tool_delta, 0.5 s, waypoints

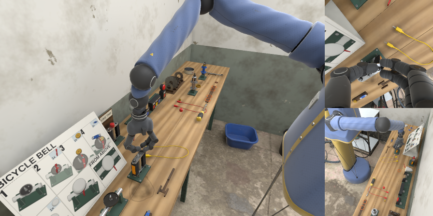R -83 623 624, 0 100 -1, 90 0 43, 3, tips 0 -13 159, 15 11 160, -15 13 161. Base. Camera 736, 1 54 84, 100 -2 0

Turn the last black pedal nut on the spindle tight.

R500503500500500546497t500507496i500494498m500494497 B500500500
